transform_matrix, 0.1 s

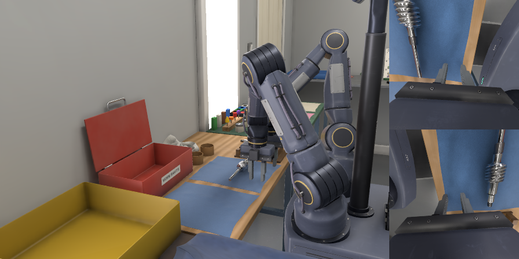R 305 -182 31, 0 0 -100, 100 0 0, 30. L 306 -32 30, 0 0 -100, -100 0 0, 31. Camera -61 1112 560, 45 -85 -28, -89 -46 -4
right matrix: 0.000 1.000 0.004 0.305 1.000 0.000 0.005 -0.182 0.005 0.004 -1.000 0.031; gripper: 0.030
left matrix: -0.001 -1.000 0.001 0.306 -1.000 0.001 0.000 -0.032 0.000 -0.001 -1.000 0.030; gripper: 0.031

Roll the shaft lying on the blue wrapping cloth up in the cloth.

right matrix: 0.000 1.000 0.003 0.304 1.000 0.000 0.003 -0.181 0.003 0.003 -1.000 0.027
left matrix: -0.001 -1.000 0.001 0.306 -1.000 0.001 0.000 -0.032 0.000 -0.001 -1.000 0.027
